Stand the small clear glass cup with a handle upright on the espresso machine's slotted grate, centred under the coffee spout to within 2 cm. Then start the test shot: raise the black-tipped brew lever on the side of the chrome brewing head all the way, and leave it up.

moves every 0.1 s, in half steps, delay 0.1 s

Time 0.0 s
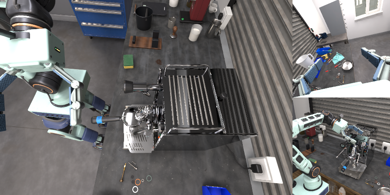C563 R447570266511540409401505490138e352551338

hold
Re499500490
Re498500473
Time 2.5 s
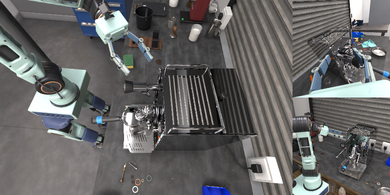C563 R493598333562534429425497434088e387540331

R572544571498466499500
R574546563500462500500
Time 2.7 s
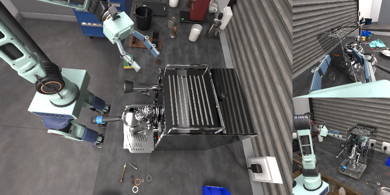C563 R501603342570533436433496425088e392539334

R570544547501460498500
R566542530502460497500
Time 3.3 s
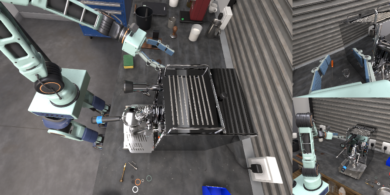C563 R522616352590531470469499405088e400540338

R528522500500480500500
R508508498500492500500
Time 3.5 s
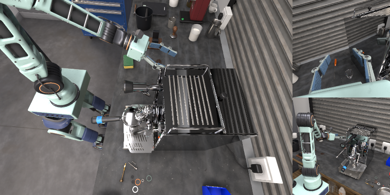C563 R527620353593531480479500402088e403540338

hold
hold
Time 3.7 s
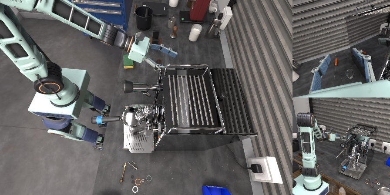C563 R527620353593531481481500402088e403540338

hold
hold
R501500498
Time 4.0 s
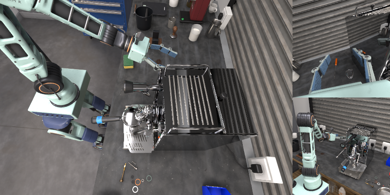C563 R527620353593531481481500402088e403540338

R501506498e500508500
R500518500e500518500
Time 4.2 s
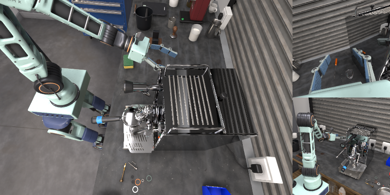C563 R527620353593531481481500402088e403540338

R500528500e498530499
R500536500e498538499
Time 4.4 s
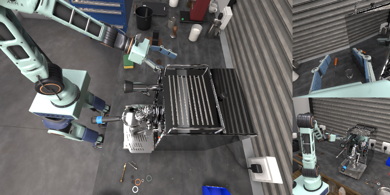C563 R527622353593531481480500402088e403541338

R500544500e502542501
R500552500e510542503
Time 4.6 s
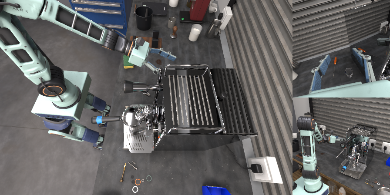C563 R527627353593531481481500402088e403545338

R500548500e507540504
R500542500e502540501
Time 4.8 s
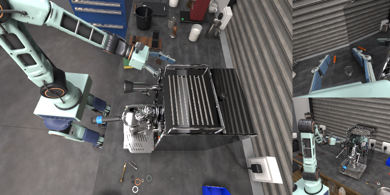C563 R527633352593531481480500402088e404550338

R499538502e498540499
R500540500e500540500
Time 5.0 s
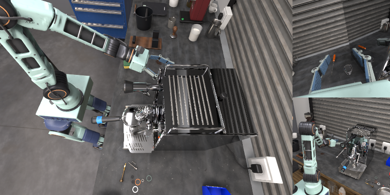C563 R527637353593531481480500402088e404554338

R500540500e500540500
R500542500e500540500
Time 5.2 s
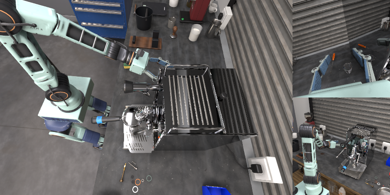C563 R527641353593531481481500402088e404559338

R500540500e498542499
R500542500e498542499
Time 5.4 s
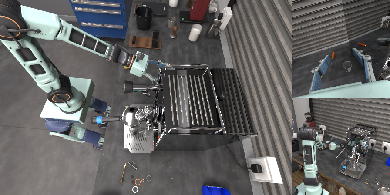C563 R527646353593531481481500402088e404563338

R500542500e500542500
R500540500e500542500
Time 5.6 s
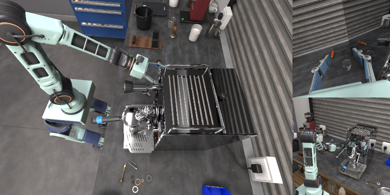C563 R527650353593531481481500402088e404568338

R500540500e500540500
R500540500e500540500
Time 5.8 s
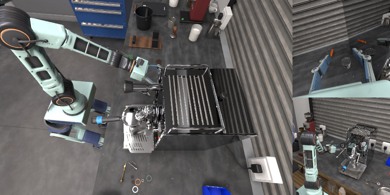C563 R527655353593531481480500402088e404572338

R500542500e500542500
R500540500e498542499
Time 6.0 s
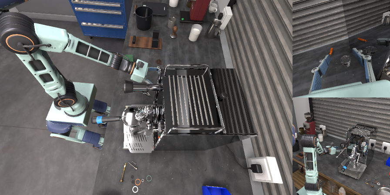C563 R527659353593531481481500402088e404576338

R500540500e498542499
R500542500e500542500
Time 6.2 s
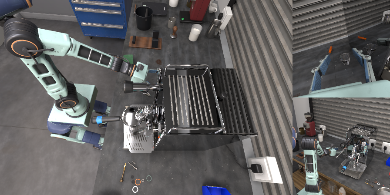C563 R527664353593531481480500402088e404581338

R500542500e500542500
R500542500e500542500
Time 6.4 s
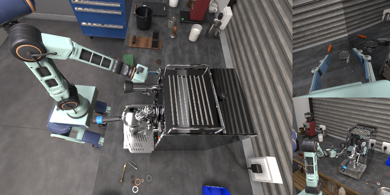C563 R527668353593531481480500402088e404586338

R500536500e497540498
R500530500e490540497
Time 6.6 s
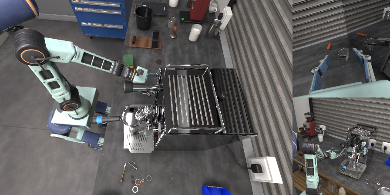C563 R527673353593531481480500402088e404590338

R500518500e490528497
hold
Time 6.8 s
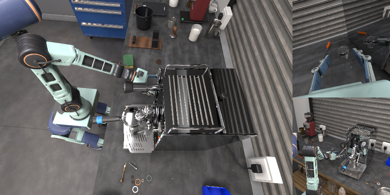C563 R527676353593531481481500402088e403594338

hold
hold
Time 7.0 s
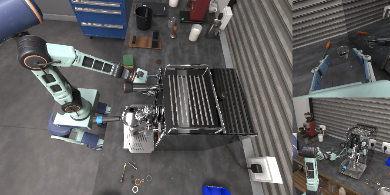C563 R527676353593531481481500402088e403596338

hold
R500502500
hold
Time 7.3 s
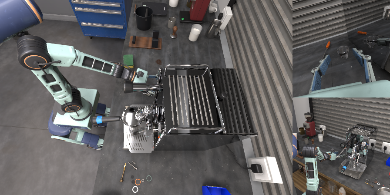C563 R527676353593531481481500402088e403596338

R506508501500510500500
R513516501500520500500
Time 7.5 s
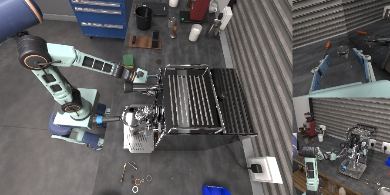C563 R528676352593531481480500402088e403596338

R520524502500526500500
R521524501501528498500
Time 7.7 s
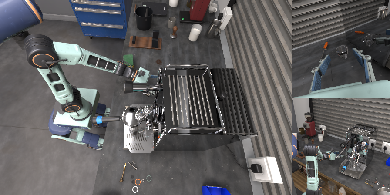C563 R529678353591531472471500404088e408596340

R523524497500526500500e560518540
R524524496500522500500
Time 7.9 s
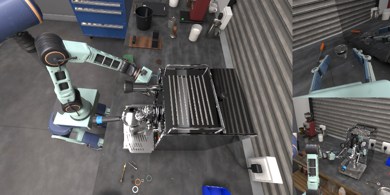C563 R532681353588531463461500408088e415598344

R523518493500514500500
R524512487500508500500
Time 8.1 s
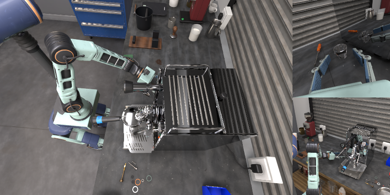C563 R534683352584531457454500411088e421600348

R523508486
R522510487
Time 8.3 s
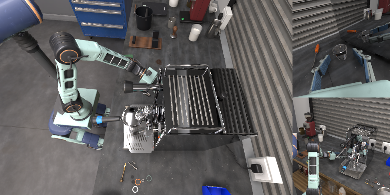C563 R537684351583531455452500412088e424601349

R514506492
hold
